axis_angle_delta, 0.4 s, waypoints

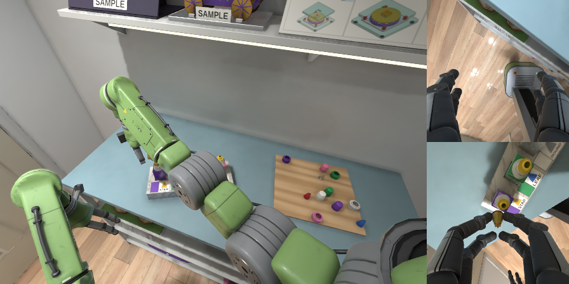R 591 166 175, 0 -1 -100, -90 -43 1, 14, tips 19 -15 147, 18 15 147, -18 9 144, -18 -10 144. L 402 344 67, -1 -1 -100, 0 -100 1, 126, tips 18 74 147, 18 -74 147, -18 -74 147, -18 74 147. Base. Head -10 45. Camera 127 8 689, 69 -13 -71, -17 -99 2

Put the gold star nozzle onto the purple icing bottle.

right position: -0.9 -1.6 0.7; rotation: 0.92 -0.39 -0.06 1.0; gripper: 0.0; thumb: 0.0 0.5 -0.2; index: 0.0 -0.7 -0.2; middle: 0.0 0.0 0.0; ring: 0.0 0.0 0.0
left position: -0.8 -1.3 0.9; rotation: 0.82 -0.56 -0.07 1.0
base: -0.2 -0.4 0.0
